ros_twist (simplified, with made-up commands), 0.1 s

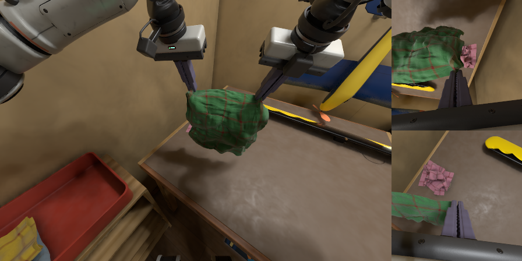R 502 -194 1106, 43 4 -90, -19 -97 -13, 2. L 555 13 1105, 35 -23 -91, 30 95 -12, 3. Base. Head 0 45. Camera 151 0 1306, 71 0 -71, 0 -100 0

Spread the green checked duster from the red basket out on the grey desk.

right_twist: {linear: {x: 0.059, y: -0.029, z: -0.131}, angular: {x: -0.04, y: -0.13, z: -0.04}}
right_gripper: {position: 0.002}
left_twist: {linear: {x: 0.064, y: 0.000, z: -0.131}, angular: {x: -0.05, y: -0.13, z: 0.00}}
left_gripper: {position: 0.004}
cmd_vel: {linear: {x: 0.000, y: 0.000}, angular: {z: 0.00}}
head: {pan: 0.00, tilt: 0.00}
